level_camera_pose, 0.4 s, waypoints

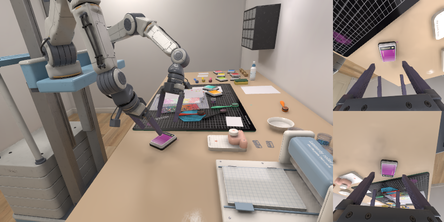R -86 326 602, 32 87 38, -78 1 63, 80. L -24 316 678, -30 88 -37, 77 0 -64, 80. Camera 420, -3 39 92, 100 8 0
R478581400532587538422501563080 L494579420470588463577500436080

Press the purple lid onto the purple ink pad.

R476574398532587539422500563080 L496571422470588464577500436080
